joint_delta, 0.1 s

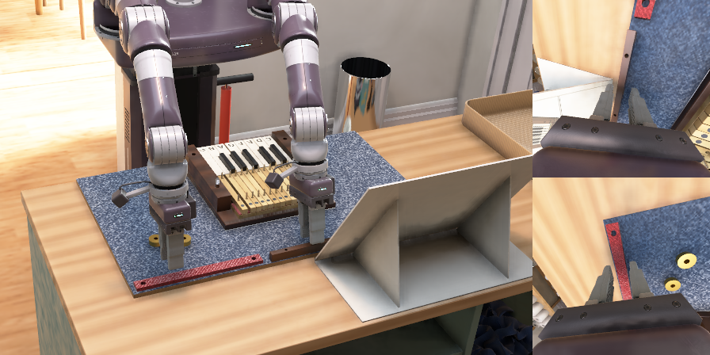R joints 9 76 8 37 2 50 -100, 656 -282 917, 15 0 -99, -99 0 -15, 31. L joints -18 83 6 29 -6 48 112, 664 7 906, 26 0 -97, -97 0 -26, 29. Torso joints 806. Base. Camera 1899 -732 1919, -76 39 -53, 42 91 6

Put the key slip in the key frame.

L502540477472507509494500 B500500500
